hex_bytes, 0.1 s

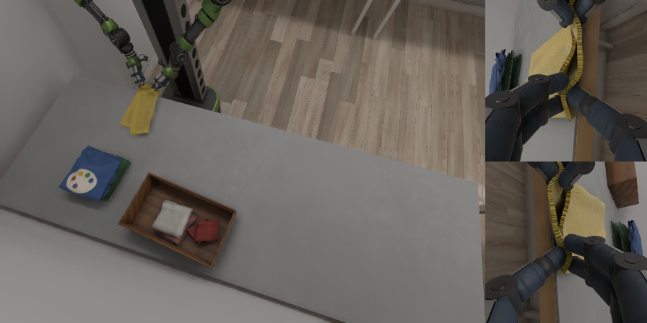R -550 1024 824, 30 37 -88, -13 -90 -42, 0, tips 0 -7 147, 12 6 147, -12 7 148. L -467 1024 798, -72 37 -58, 12 90 42, 0, tips 0 7 147, 12 -6 148, -12 -5 148. Base. Camera 1835, 1 94 34, 100 -1 0

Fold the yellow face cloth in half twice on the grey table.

8077DF801836800822FFF8008008008008008008008008007FB80E8067CA8007DEFFF800800800800800800800800800800800800
